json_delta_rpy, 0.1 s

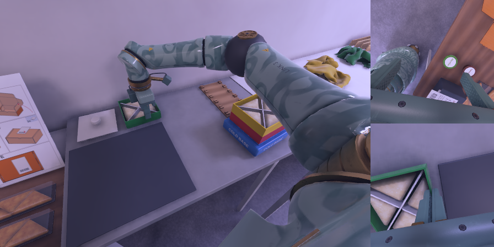R 616 -233 42, 0 0 -100, -97 23 0, 2. L 285 429 155, -1 0 -100, 100 0 -1, 110. Base. Head -40 46. Camera 182 -52 454, 54 -45 -71, -64 -77 0

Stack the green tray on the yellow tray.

{"right": {"position": {"x": -0.1, "y": 0.0, "z": 4.0}, "rotation": {"roll": 0.1, "pitch": -0.7, "yaw": 0.0}, "grip": 0.00}}
